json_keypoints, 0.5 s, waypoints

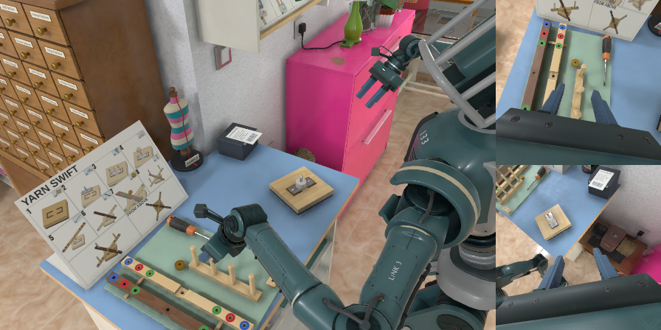R 401 -247 237, 38 52 -77, 81 -59 0, 55. L 431 465 159, 57 5 -82, 9 -100 0, 51. Base. Camera -50 834 909, 52 -57 -64, -77 -64 -6
{"right": {"points": [355.7, -309.1, 329.4, 371.0, -224.8, 237.4, 431.3, -269.0, 237.4]}, "left": {"points": [362.3, 458.9, 257.3, 434.2, 429.7, 159.2, 428.0, 500.1, 159.2]}, "base": [0.0, 0.0, 0.000]}

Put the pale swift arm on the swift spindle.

{"right": {"points": [355.8, -309.0, 329.7, 371.1, -224.7, 237.7, 431.5, -268.9, 237.7]}, "left": {"points": [358.8, 530.2, 176.0, 432.2, 505.7, 77.7, 421.7, 575.5, 77.8]}, "base": [-0.1, 0.0, 0.000]}
